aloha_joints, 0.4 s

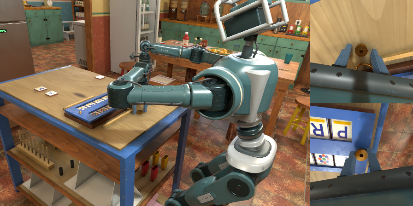R joints 88 12 -80 52 -98 96 -163, 602 -98 78, 1 0 -100, 38 -93 1, 27. L joints 86 40 -89 108 -93 90 41, 429 143 32, -1 0 -100, 45 89 -1, 46. Torso joints 334. Base. Camera -190 925 557, 51 -74 -43, -81 -59 7
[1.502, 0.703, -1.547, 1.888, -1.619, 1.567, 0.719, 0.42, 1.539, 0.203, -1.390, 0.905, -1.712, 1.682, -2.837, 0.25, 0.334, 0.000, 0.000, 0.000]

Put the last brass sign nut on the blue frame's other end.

[1.495, 0.702, -1.550, 1.887, -1.627, 1.562, 0.718, 0.16, 1.539, 0.204, -1.390, 0.905, -1.712, 1.682, -2.837, 0.16, 0.334, 0.000, 0.000, 0.000]
